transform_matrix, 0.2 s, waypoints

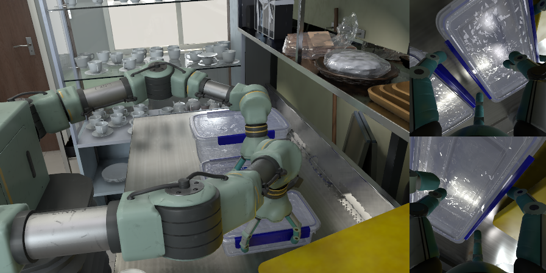R 608 10 70, 0 24 -97, 1 -97 -24, 122, tips 0 -70 147, 60 31 148, -60 34 146. L 633 148 100, 0 -24 -97, 1 -97 24, 122, tips 0 70 147, 61 -35 147, -60 -29 147. Base. Camera 398 -625 645, 11 90 -43, 99 -14 -5
right matrix: 1.000 0.008 -0.004 0.608 0.009 -0.971 0.238 0.010 -0.002 -0.238 -0.971 0.070; gripper: 0.122; thumb: 0.000 -0.070 0.147; index: 0.060 0.031 0.148; middle: -0.060 0.034 0.146
left matrix: 1.000 0.011 0.004 0.633 0.012 -0.970 -0.245 0.148 0.002 0.245 -0.970 0.100; gripper: 0.122; thumb: 0.000 0.070 0.147; index: 0.061 -0.035 0.147; middle: -0.060 -0.029 0.147
base: 0.000 0.000 0.000

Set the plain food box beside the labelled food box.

right matrix: 1.000 0.002 -0.006 0.608 0.003 -0.970 0.242 0.010 -0.005 -0.242 -0.970 0.070; gripper: 0.123; index: 0.060 0.034 0.147; middle: -0.060 0.035 0.146
left matrix: 1.000 0.000 -0.005 0.633 -0.001 -0.970 -0.245 0.148 -0.005 0.245 -0.970 0.126; gripper: 0.123; thumb: 0.000 0.069 0.147; middle: -0.060 -0.035 0.146
base: 0.000 -0.001 0.000
